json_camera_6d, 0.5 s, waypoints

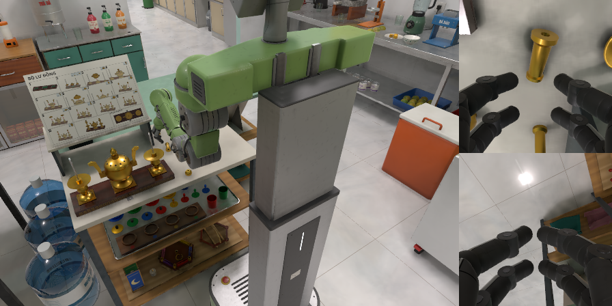R 343 -222 1528, 0 62 78, -99 9 -8, 3, tips 19 -10 146, 18 10 146, -18 10 147, -18 -10 147. L -315 -78 1506, -9 63 77, -89 30 -34, 32, tips 19 24 146, 18 -24 146, -18 -24 147, -18 24 146. Base. Camera 901, -3 -79 -61
{"right": {"position": [0.343, -0.222, 1.528], "rotation": [0.115, 0.778, -0.618, -0.993, 0.087, -0.076], "gripper": 0.003, "thumb": [0.019, -0.010, 0.146], "index": [0.018, 0.010, 0.146], "middle": [-0.018, 0.010, 0.147], "ring": [-0.018, -0.010, 0.147]}, "left": {"position": [-0.315, -0.078, 1.506], "rotation": [0.442, 0.720, -0.535, -0.893, 0.296, -0.339], "gripper": 0.032, "thumb": [0.019, 0.024, 0.146], "index": [0.018, -0.024, 0.146], "middle": [-0.018, -0.024, 0.147], "ring": [-0.018, 0.024, 0.146]}, "base": [0.000, 0.000, 0.000]}

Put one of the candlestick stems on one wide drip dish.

{"right": {"position": [0.343, -0.222, 1.527], "rotation": [0.116, 0.778, -0.617, -0.993, 0.088, -0.075], "gripper": 0.004, "thumb": [0.019, -0.010, 0.147], "index": [0.018, 0.010, 0.146], "middle": [-0.018, 0.010, 0.146], "ring": [-0.018, -0.010, 0.147]}, "left": {"position": [-0.318, -0.056, 1.532], "rotation": [0.449, 0.722, -0.527, -0.889, 0.298, -0.348], "gripper": 0.033, "thumb": [0.019, 0.024, 0.146], "index": [0.018, -0.024, 0.147], "middle": [-0.018, -0.024, 0.147], "ring": [-0.018, 0.024, 0.146]}, "base": [0.000, 0.000, 0.000]}
